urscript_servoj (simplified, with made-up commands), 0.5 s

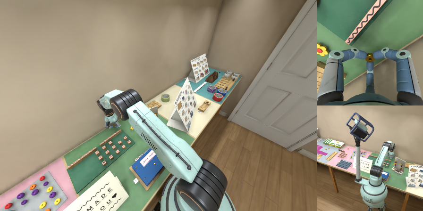R joints -1 58 62 0 53 -15, 645 12 37, 2 0 -100, 96 28 2, 17, tips 0 -17 132, 14 8 132, -14 8 132. Torso joints 302. Base. Camera 28 149 741, 51 -54 -67, -73 -69 0
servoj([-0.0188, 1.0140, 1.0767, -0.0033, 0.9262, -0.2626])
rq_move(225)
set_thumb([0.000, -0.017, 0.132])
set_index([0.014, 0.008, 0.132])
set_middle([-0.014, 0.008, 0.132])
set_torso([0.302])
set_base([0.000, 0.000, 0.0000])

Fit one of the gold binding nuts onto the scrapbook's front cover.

servoj([-0.1037, 0.7771, 1.3922, -0.0362, 0.9274, -0.7538])
rq_move(251)
set_thumb([0.000, -0.014, 0.131])
set_index([0.010, 0.006, 0.129])
set_middle([-0.010, 0.005, 0.129])
